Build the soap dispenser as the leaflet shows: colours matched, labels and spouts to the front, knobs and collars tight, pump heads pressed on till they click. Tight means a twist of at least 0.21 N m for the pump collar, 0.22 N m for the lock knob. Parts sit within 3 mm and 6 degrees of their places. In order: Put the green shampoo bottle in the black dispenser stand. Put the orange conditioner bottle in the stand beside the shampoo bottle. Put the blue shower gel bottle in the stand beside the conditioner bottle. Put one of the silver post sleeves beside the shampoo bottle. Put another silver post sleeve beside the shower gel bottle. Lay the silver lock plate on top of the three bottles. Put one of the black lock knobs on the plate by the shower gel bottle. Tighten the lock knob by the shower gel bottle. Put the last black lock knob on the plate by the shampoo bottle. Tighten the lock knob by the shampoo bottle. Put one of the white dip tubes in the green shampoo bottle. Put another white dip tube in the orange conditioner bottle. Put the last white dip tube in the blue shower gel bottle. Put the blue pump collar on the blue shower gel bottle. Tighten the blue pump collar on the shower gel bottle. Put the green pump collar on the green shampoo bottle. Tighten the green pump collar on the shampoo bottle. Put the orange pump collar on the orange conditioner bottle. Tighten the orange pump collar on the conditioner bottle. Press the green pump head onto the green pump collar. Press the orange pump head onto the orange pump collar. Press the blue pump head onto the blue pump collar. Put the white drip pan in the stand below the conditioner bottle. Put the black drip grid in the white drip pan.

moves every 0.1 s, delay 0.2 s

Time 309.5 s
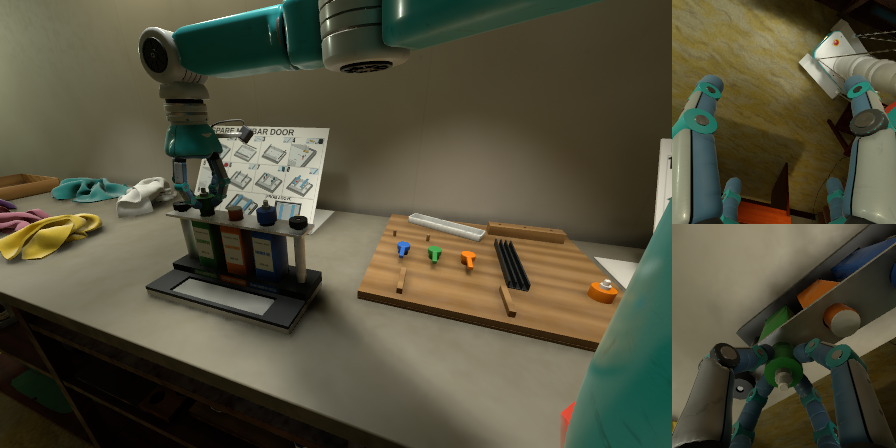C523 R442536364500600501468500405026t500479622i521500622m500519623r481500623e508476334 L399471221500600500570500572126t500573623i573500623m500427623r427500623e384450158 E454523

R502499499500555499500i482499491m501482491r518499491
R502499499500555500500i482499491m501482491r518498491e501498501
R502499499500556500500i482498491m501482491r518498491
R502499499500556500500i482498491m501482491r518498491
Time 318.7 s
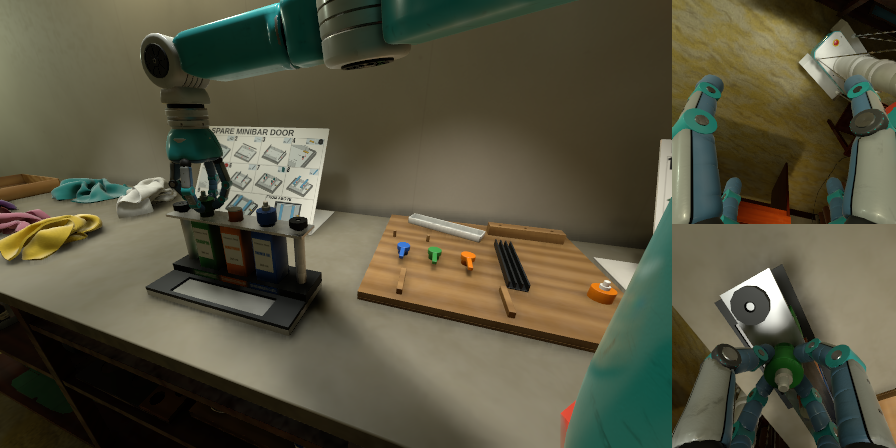C523 R442537364500600500600500497026t500480623i521500622m500519622r481500623e508475334 L399471221500600500570500572126t500573623i573500623m500427623r427500623e384450158 E454523

Ri482499492m499482491r520499490
Ri482499491m499482491r520499489
R501498499500499500500t500507497i491500496m499491496r510500495
R501498499500498500500t500499500i499500500m500499500r501500500
R501498499500497500500t500499500i501500500m500501500r499500500
R501498500500496500500t500498500i502500500m500503500r498500500
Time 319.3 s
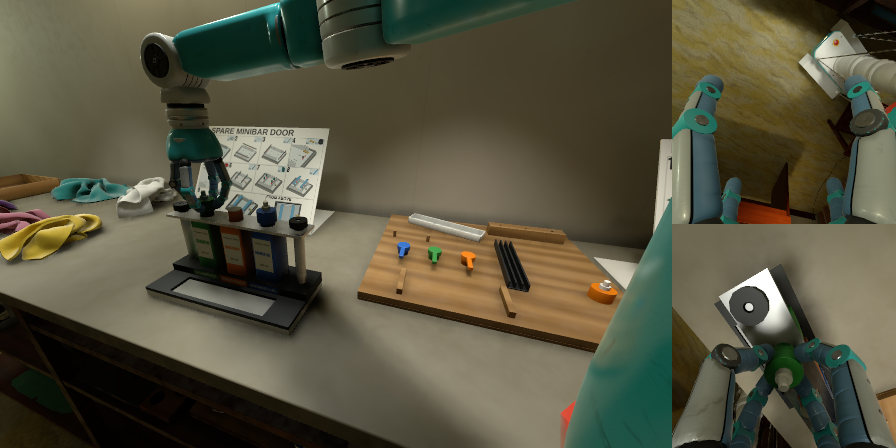C523 R442537364500600500600500497027t500479623i521500623m500519622r481500623e508475334 L399471221500600500570500572126t500573623i573500623m500427623r427500623e384450158 E454523

R501498500500483500500t500497500i503500500m500504500r497500500
R500498499500462500500t500495500i505500500m500505500r493500500
R500498499500448500500t500496500i504500500r494500500
R501498499500443500500m500503500
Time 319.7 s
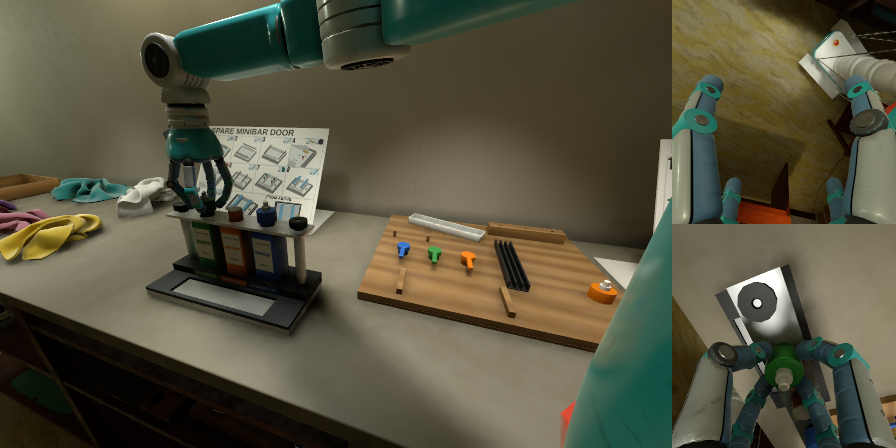C523 R442537364500600500598500517034t500476623i524500623m500523623r478500623e508476334 L399471221500600500570500572126t500573623i573500623m500427623r427500623e384450158 E454523

R501498500500442500500m500502500
R501498500500443500500
R501498499500443500500e502497500
R501498499500442500500
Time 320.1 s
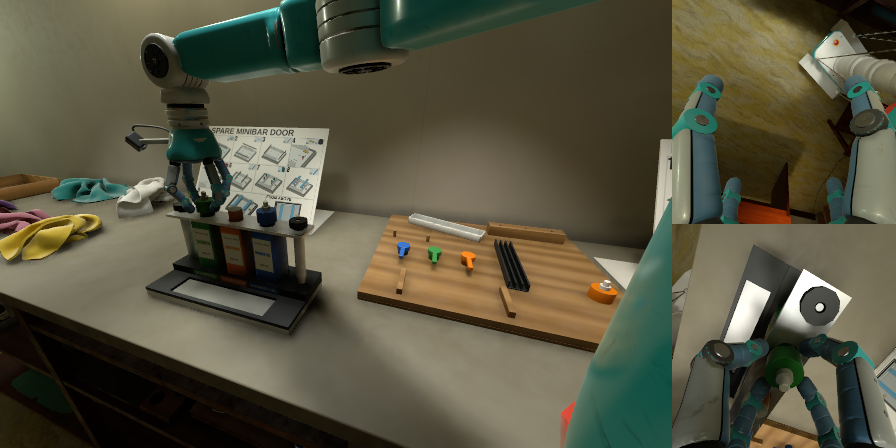C523 R442537364500600500552500586040t500473623i527500623m500526623r473500623e507477334 L399471221500600500570500572126t500573623i573500623m500427623r427500623e384450158 E454523

R500497500500442501500
R500498499500442500500
R501498500500443500500
R501498499500443500500
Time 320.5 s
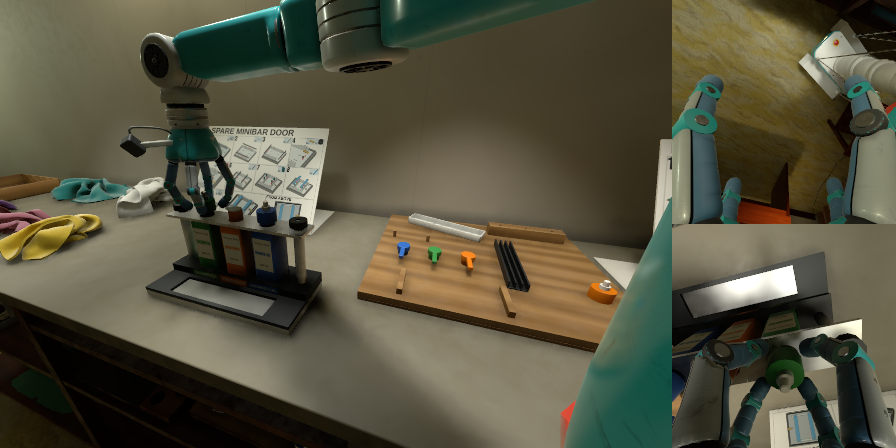C523 R442537364500600500468500595041t500473623i527500623m500527623r473500623e507476334 L399471221500600500570500572126t500573623i573500623m500427623r427500623e384450158 E454523

R501498499500442500500e502498500
R501498500500442500500
R500497500500443500500
R500498499500443500500
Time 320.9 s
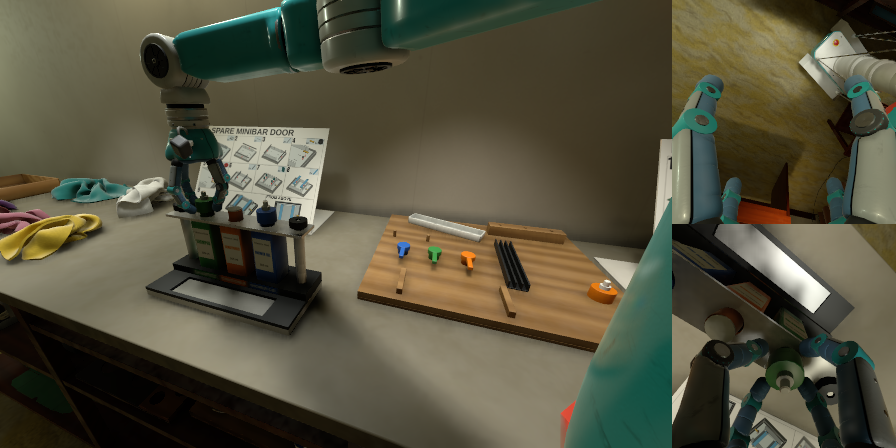C523 R442537364500600500412500547041t500473623i527500623m500527623r473500623e508477334 L399471221500600500570500572126t500573623i573500623m500427623r427500623e384450158 E454523

R501498499500442500500
R501498499500442500500e502498500
R501498500500443500500
R500498500500443500500
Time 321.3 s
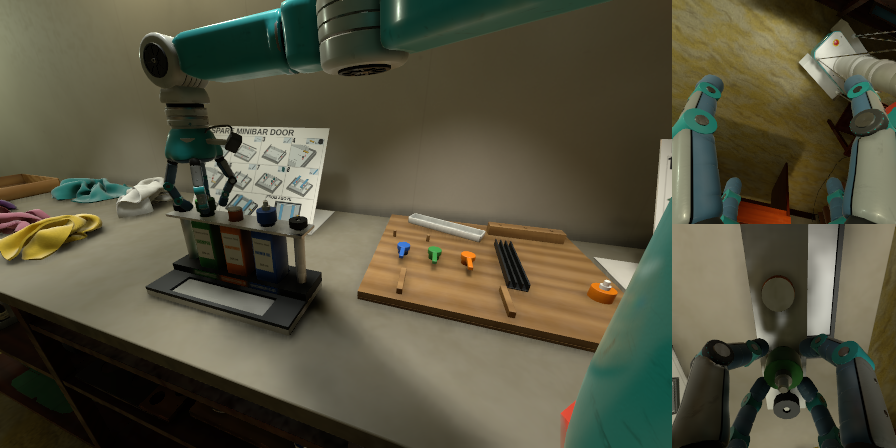C523 R442537364500600500412500453041t500473623i527500623m500527623r473500623e507477334 L399471221500600500570500572126t500573623i573500623m500427623r427500623e384450158 E454523

R500498499500442500500
R501498499500442501500
R501498499500442501500e503498502
R501498499500442500500
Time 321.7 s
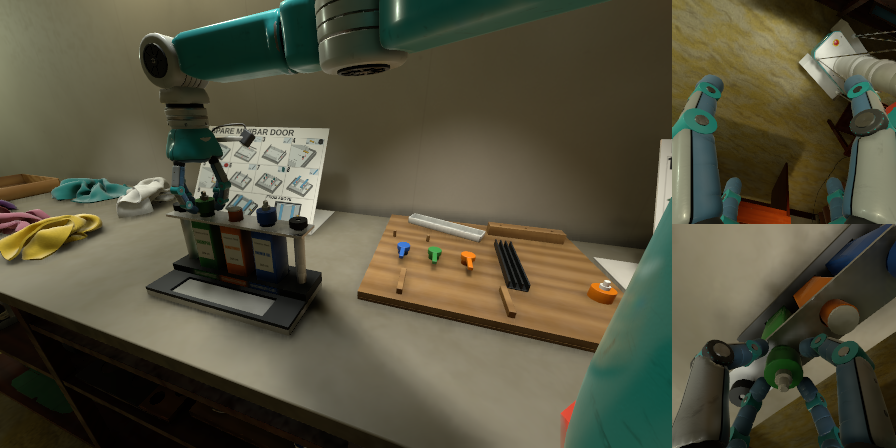C523 R442537364500600500479500402041t500473623i527500623m500527623r473500623e507477333 L399471221500600500570500572126t500573623i573500623m500427623r427500623e384450158 E454523

R500497499500443500500
R500498499500443500500
R501498500501455500500
R501498500500478500500
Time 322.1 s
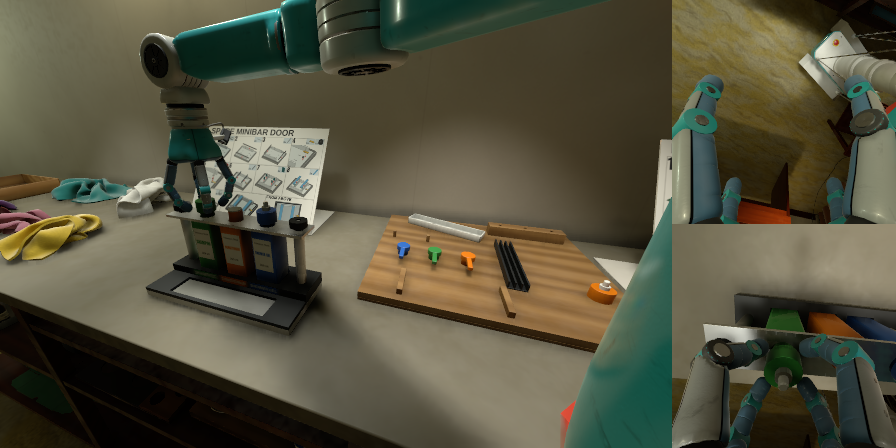C523 R442537364500600500561500421041t500473623i527500623m500527623r473500623e507477334 L399471221500600500570500572126t500573623i573500623m500427623r427500623e384450158 E454523

hold
R501498499
hold
hold
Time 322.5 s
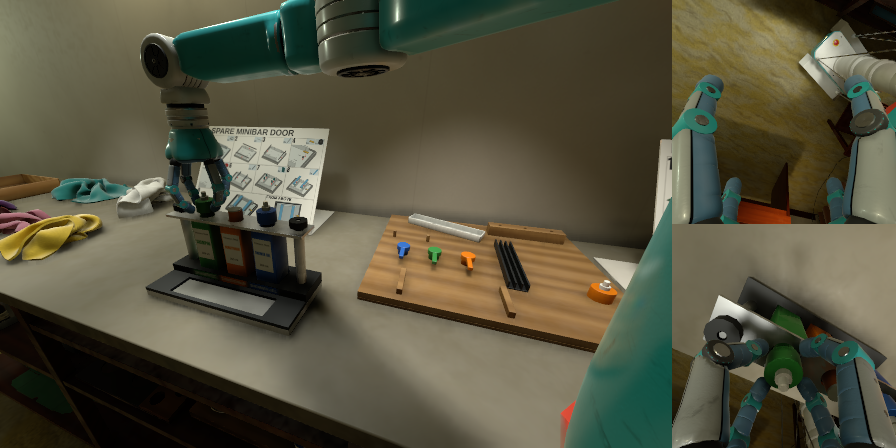C523 R442537364500600500582500443041t500473623i527500623m500527623r473500623e507477333 L399471221500600500570500572126t500573623i573500623m500427623r427500623e384450158 E454523

R501498500500501500500t500505500i495500500m500496500r505500500
R500498499500503500500
R500498499500504500500t500505500i495500500m500496500r505500500
R501498499501508500500t500505500i495500500m500496500r506500500
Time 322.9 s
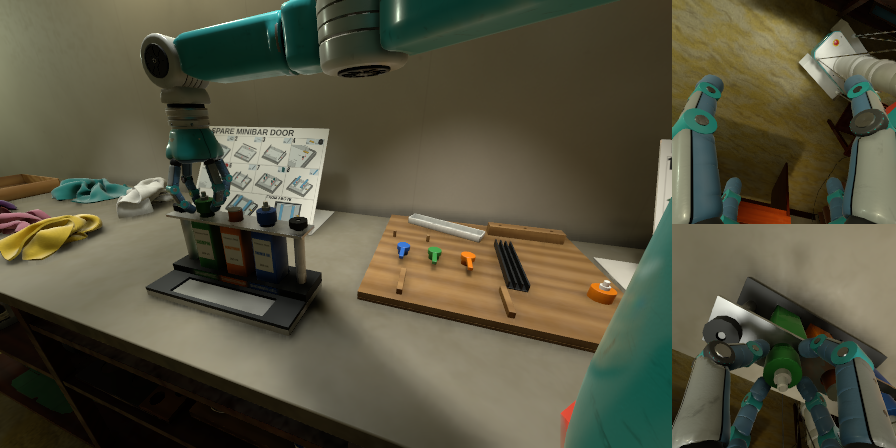C523 R442537364500600500581499442037t500475623i525500623m500525623r475500623e507477334 L399471221500600500570500572126t500573623i573500623m500427623r427500623e384450158 E454523

R501498499501527500500t500505500i495500500m500496500r506500500
R501498500500547500500t500501500i495500500m500496500r506500500e500497500
R501499500500556500500i500500499m500495500r501500499
R501499500500557500500t500507497i492500496m500494497r508500496
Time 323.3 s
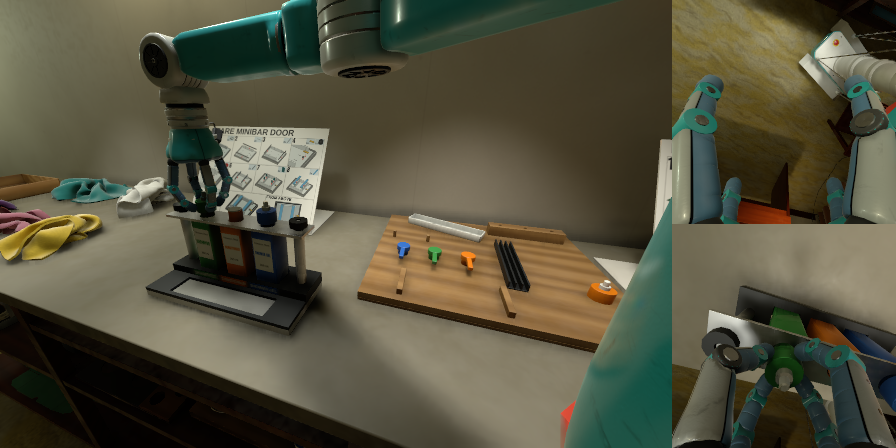C523 R442537364500600500560500420029t500479624i521500624m500521623r480500624e508477334 L399471221500600500570500572126t500573623i573500623m500427623r427500623e384450158 E454523

R501499499500558500500t500513494i485500492m500487493r516500492
R501498499500558500500t500517492i479500490m500482490r522500489
R501498499500558500500t500515493e501497500
R501498499500558500500
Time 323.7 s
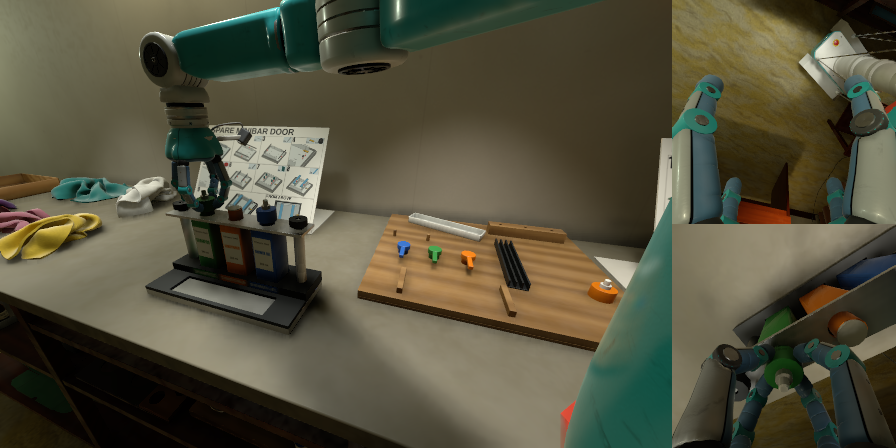C523 R442537364500600500478500402026t500480623i520500622m500519622r481500623e507477333 L399471221500600500570500572126t500573623i573500623m500427623r427500623e384450158 E454523

R501498499500557500500
R501498499500557500500
R501498499500558500500
R501498499500558500500
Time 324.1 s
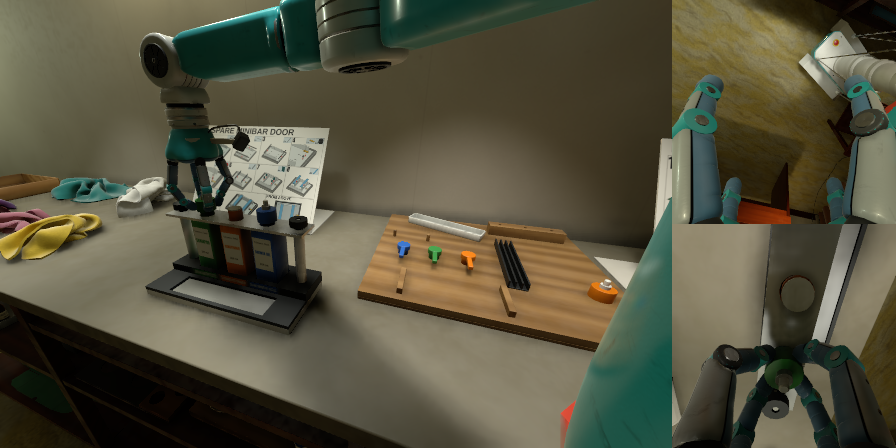C523 R442537364500600500417500444025t500481623i520500623m500519622r481500623e507476334 L399471221500600500570500572126t500573623i573500623m500427623r427500623e384450158 E454523

R501498499500558500500e500497500
R501498499500558500500
R501498499500558500500
R501498499500558500500
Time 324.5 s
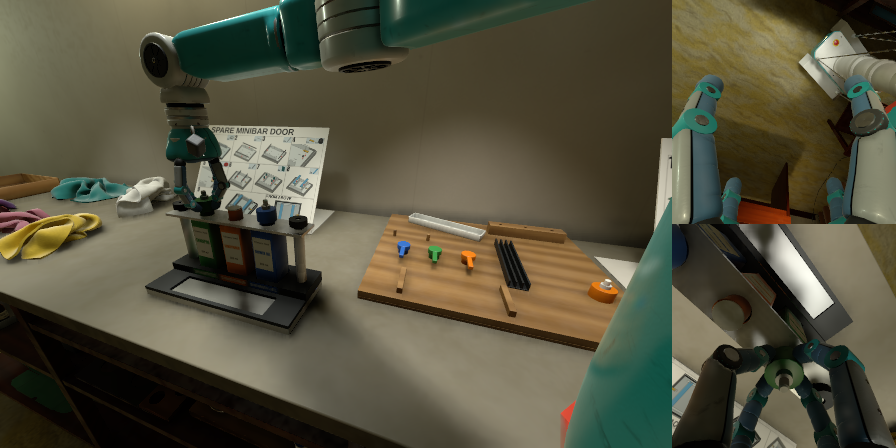C523 R442537364500600500404500527025t500481623i520500623m500519622r481500623e507476333 L399471221500600500570500572126t500573623i573500623m500427623r427500623e384450158 E454523

R501498499500558500500
R501498499500558500500e501498500
R501498499500557500500
R501498499501557500500
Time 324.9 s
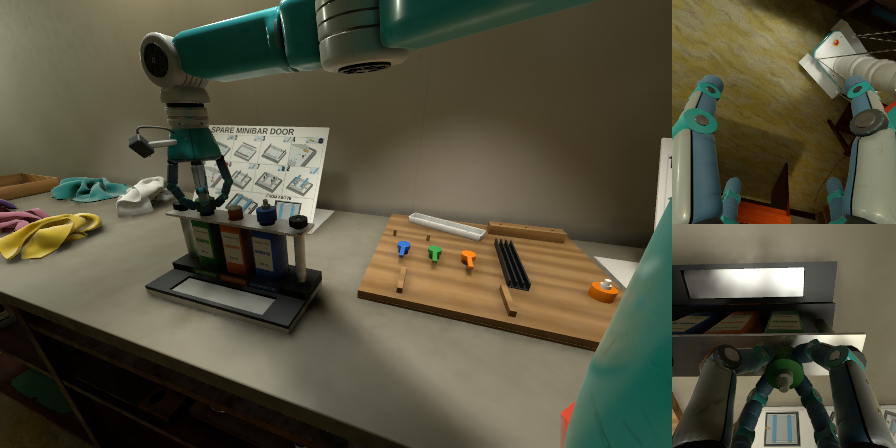C523 R442537364500600500459500591025t500481623i520500623m500519622r481500623e507476333 L399470221500600500570500572126t500573623i573500623m500427623r427500623e384449158 E454523

R501498499500558500500
R501498499500558500500
R501498499500558500500e501496500
R501498499500558500500
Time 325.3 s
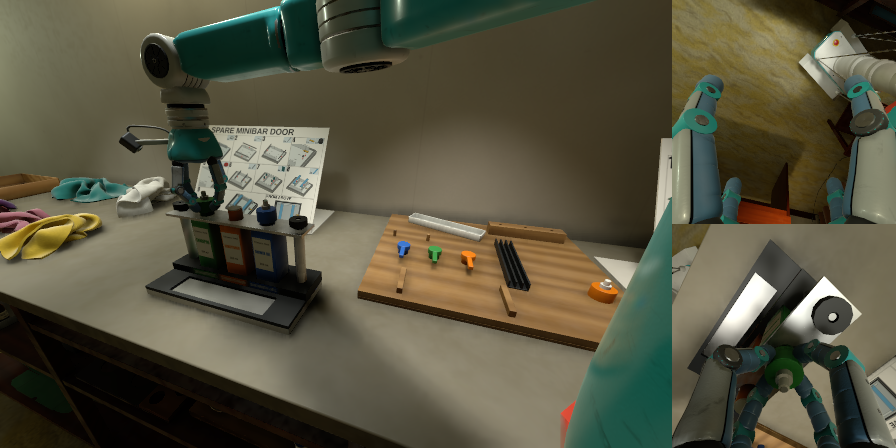C523 R442537364500600500553500585025t500481623i520500623m500519622r481500623e507476334 L399471221500600500570500572126t500573623i573500623m500427623r427500623e384450158 E454523

R501498499500558500500
R501498499500554500500
R501498499500533500500
R501498499500512500500
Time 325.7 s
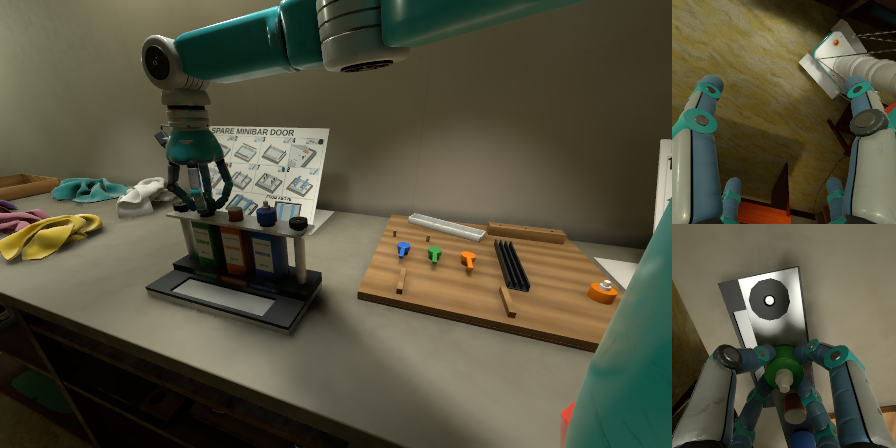C523 R442538364500600500599500515025t500481623i520500623m500519622r481500623e508476334 L399471221500600500570500572126t500573623i573500623m500427623r427500623e384450158 E454523

hold
hold
hold
hold
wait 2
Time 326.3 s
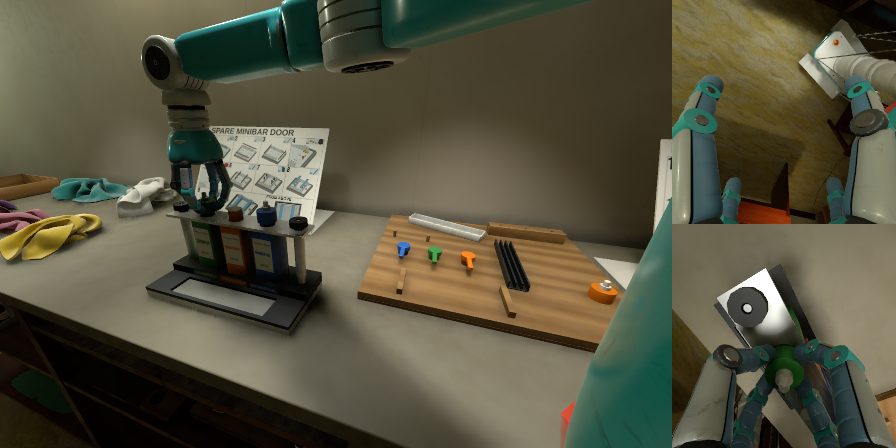C523 R442538364500600500600500495025t500481623i520500623m500519622r481500623e508476334 L399471221500600500570500572126t500573623i573500623m500427623r427500623e384450158 E454523

hold
R501498499500499500500t500508497i490500496m500491496r511500495
R501498499500498500500t500499500i499500500m500499500r501500500
R501498499500496500500t500499500i501500500m500501500r499500500
R501498499500491500500t500498500i502500500m500503500r497500500
R501498499500473500500t500497500i503500500m500504500r497500500
R501498499500454500500t500494500i506500500m500506500r493500500
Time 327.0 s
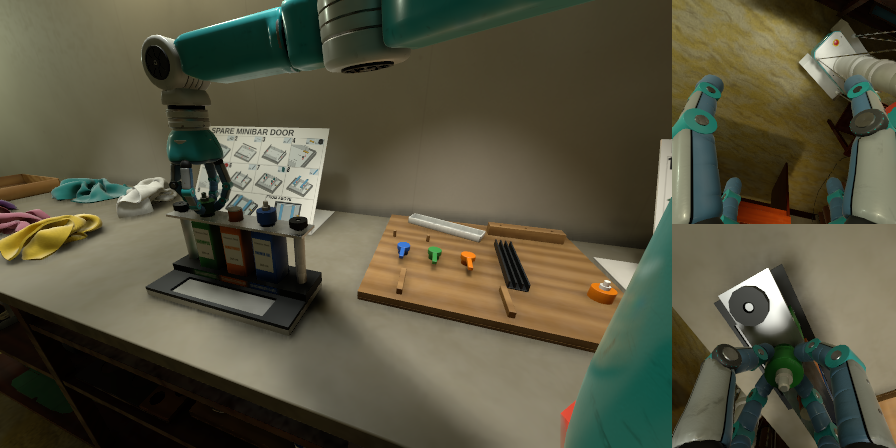C523 R442538364500600500600500499029t500479624i521500623m500521623r480500624e508476334 L399471221500600500570500572126t500573623i573500623m500427623r427500623e384450158 E454523

R501498499501445500500r494500500
R501498499501443500500e501498501
R501498500500442500500i501500500
R500498500500442500500
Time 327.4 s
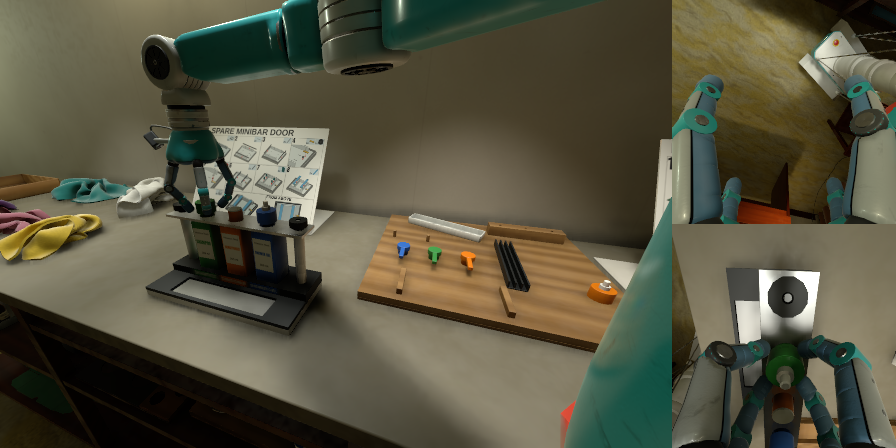C523 R442538364500600500584500555039t500473624i526500623m500526623r474500624e508477334 L399471221500600500570500572126t500573623i573500623m500427623r427500623e384450158 E454523

R501499499500442500500
R501498499500442500500
R501498500500443500500e499497500
R501498499500443500500
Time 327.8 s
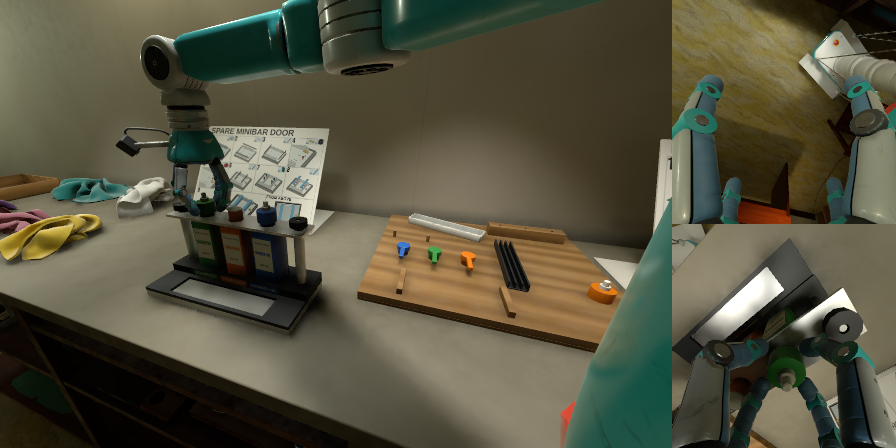C523 R442538364500600500511500599042t500472624i527500623m500527623r472500624e508477334 L399471221500600500570500572126t500573623i573500623m500427623r427500623e384450158 E454523

R500497500500442500500
R501498499500442500500
R501498499500443500500
R501498500500443500500
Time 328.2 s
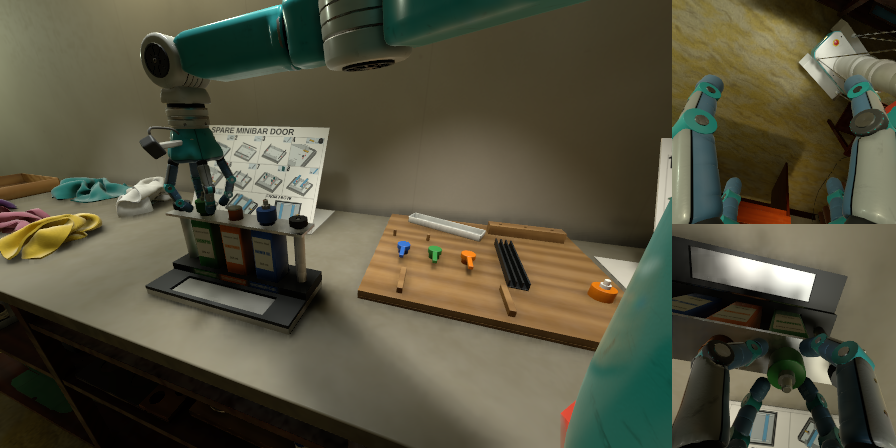C523 R442537364500600500432500573042t500472624i527500623m500527623r472500624e508476334 L399471221500600500570500572126t500573623i573500623m500427623r427500623e384450158 E454523

R500498499500442500500e499498499
R500498499500442500500
R500497500500442500500
R501498499500442500500
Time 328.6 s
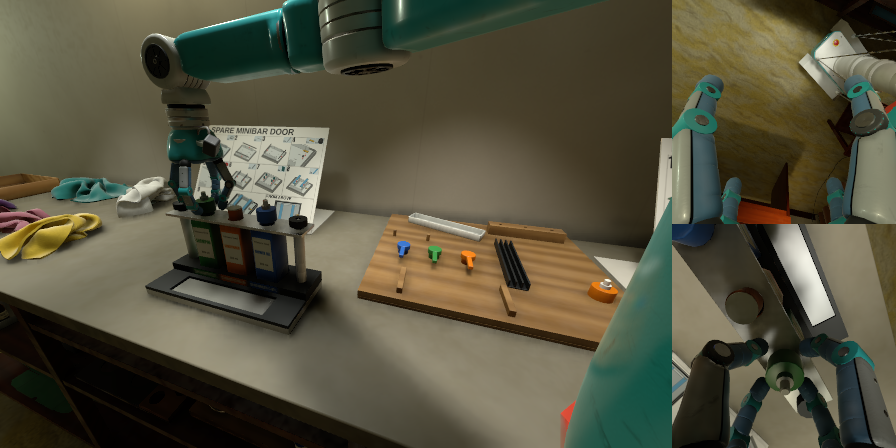C523 R442538364500600500400500495042t500472624i527500623m500527623r472500624e508476334 L399471221500600500570500572126t500573623i573500623m500427623r427500623e384450158 E454523

R501498499500443501500
R501498500500443500500e500498500
R501498500501442500500
R500497499500442501500
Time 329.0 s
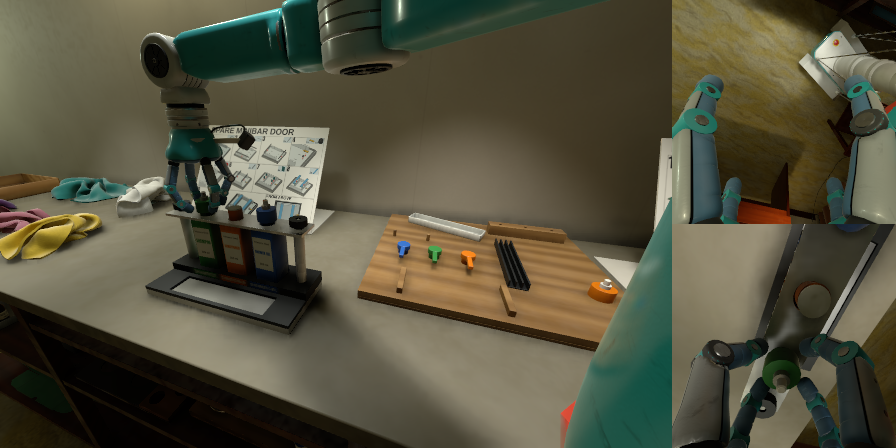C523 R442537364500600500439500420042t500472624i527500623m500527623r472500624e508477334 L399471221500600500570500572126t500573623i573500623m500427623r427500623e384450158 E454523

R501498499500443500500
R501499499500443500500
R500498499500442500500e498498499
R500498500500446500500
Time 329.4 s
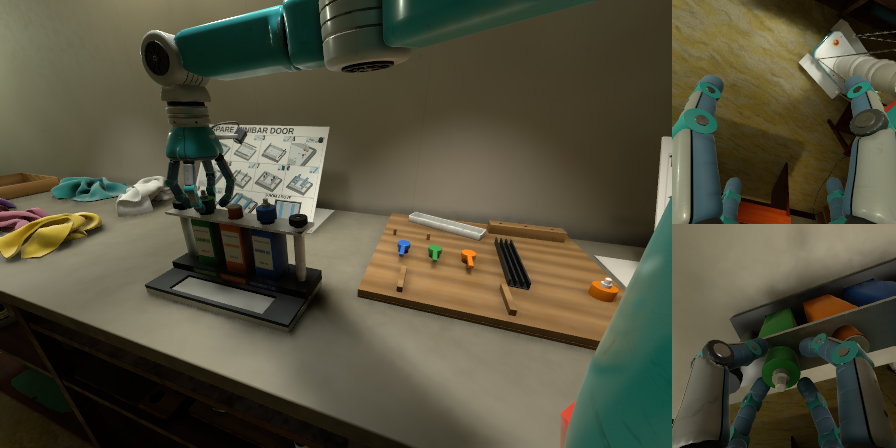C523 R442537364500600500511500401042t500472624i527500623m500527623r472500624e508476334 L399470221500600500570500572126t500573623i573500623m500427623r427500623e384449159 E454523

R500497499500466501500
hold
hold
R501498500500500500500
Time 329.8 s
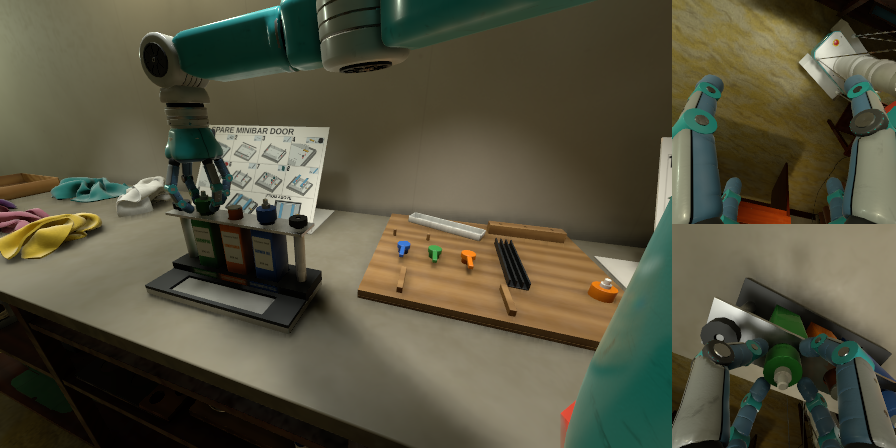C523 R442537364500600500581500441042t500472624i527500623m500527623r472500624e508476334 L399470221500600500570500572126t500573623i573500623m500427623r427500623e384449159 E454523

hold
hold
R501498499501501500500t500506500i496500500m500496501r505500500
R501498499501502500500i495500500r506500500
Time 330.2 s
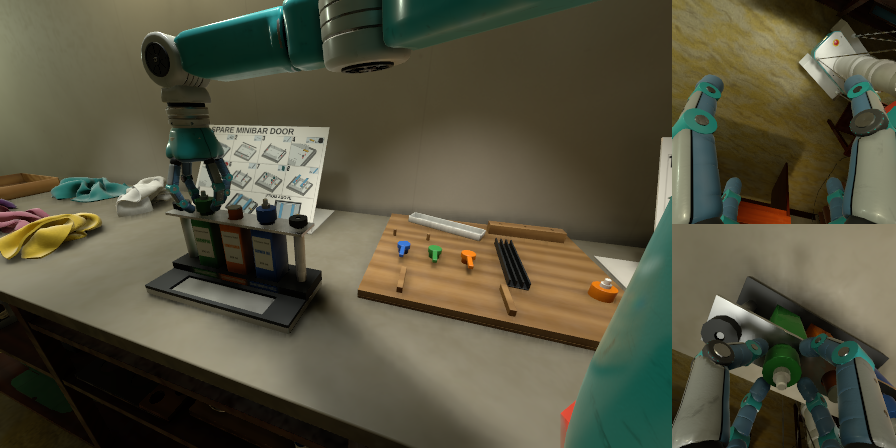C523 R442537364500600500582500442042t500472624i527500623m500527623r472500624e508476334 L399470221500600500570500572126t500573623i573500623m500427623r427500623e384449159 E454523

R501498499500504500500t500506500i495500500m500495500r506500500
R500498499500509500500t500506500i495500500m500494500r506500500
R500498499500527500500t500501500i495500500m500494500r506500500
R501498499500546500500t500501499i495500500m500494500r506500500
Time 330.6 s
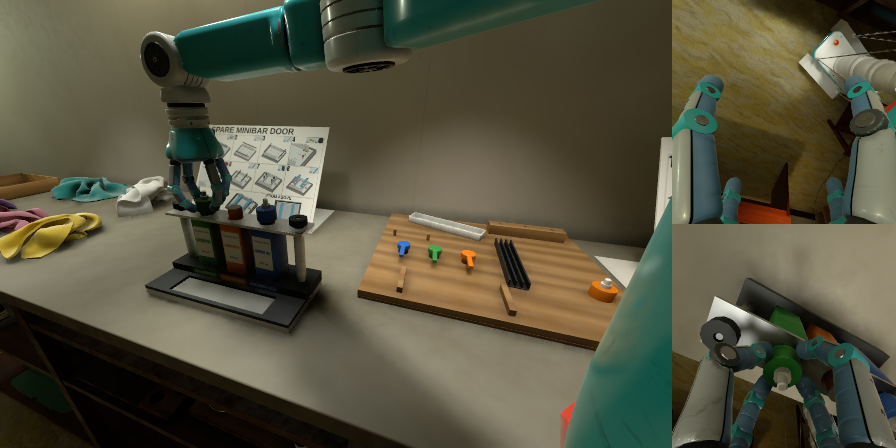C523 R442537364500600500580500440033t500477624i523500623m500524624r477500624e508476334 L399470221500600500570500572126t500573623i573500623m500427623r427500623e384449159 E454523

R502499499500555500500i499500499m500493499r502500499
R502499500500556500500t500509497i492500497m500493497r508500496e498498500
R501499500500557500500t500515495i485500493m500486493r516500492
R501498500500557500500t500518492i479500490m500481489r523500488
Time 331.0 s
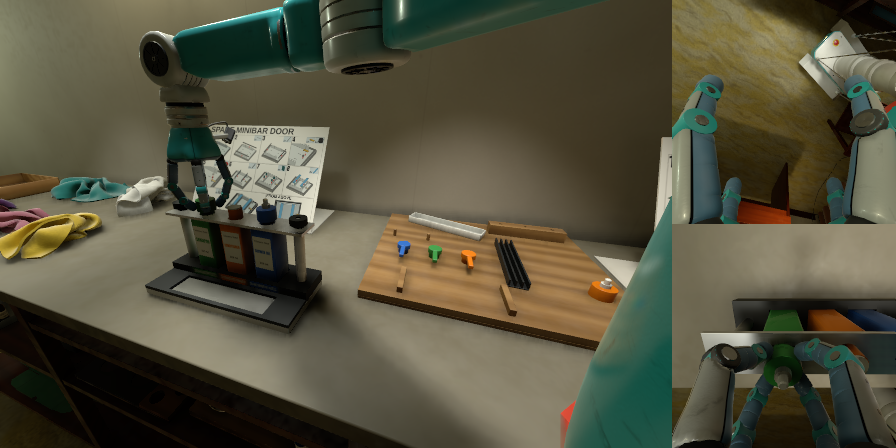C523 R442537364500600500533500405028t500477624i521500624m500519624r480500625e508477334 L399470221500600500570500572126t500573623i573500623m500427623r427500623e384449159 E454523

R502498499500557500500
R502498499500557500500m500481489
R502498499500557500500e501498500
R502498499500556500500
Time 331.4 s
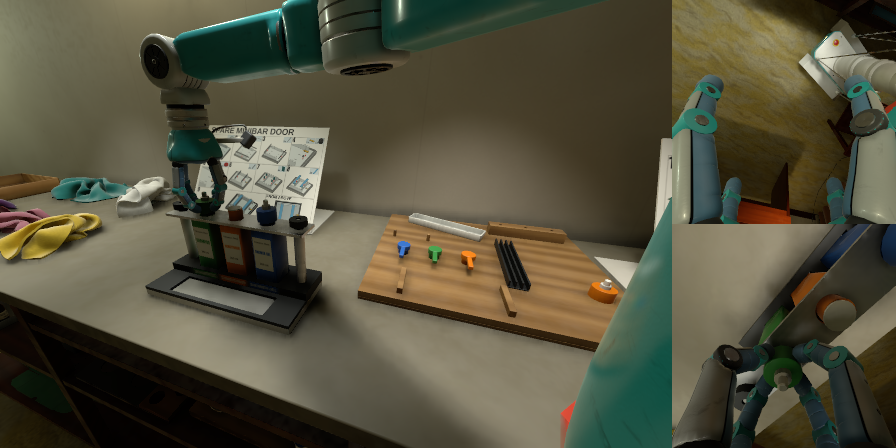C523 R442538364500600500450500413025t500480624i519500623m500518623r481500623e508477334 L399471221500600500570500572126t500573623i573500623m500427623r427500623e384450158 E454523

R502498499500556500500
R502498499499555500500
R502498498499544500500
R502498498500532500500e502497501
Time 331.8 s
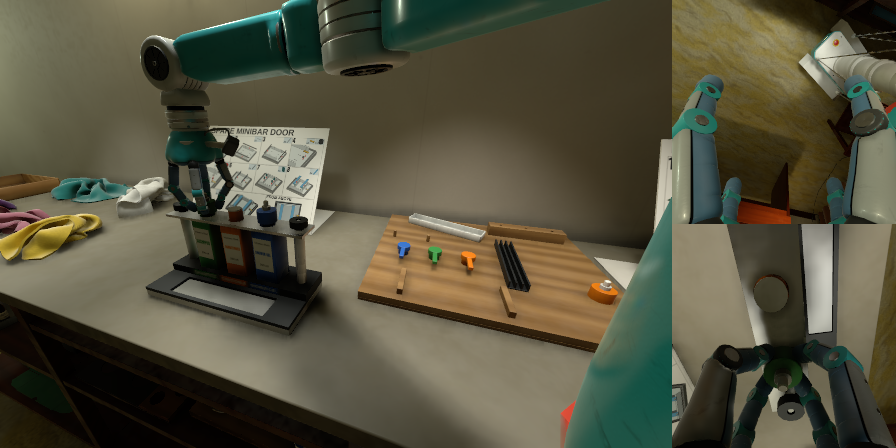C523 R442538364500600501402500480025t500480624i519500623m500518623r481500623e508477334 L399471221500600500570500572126t500573623i573500623m500427623r427500623e384450158 E454523

R502498498500527500500
R502498498500526500500
R502498498500525500500
R502498498500524500500
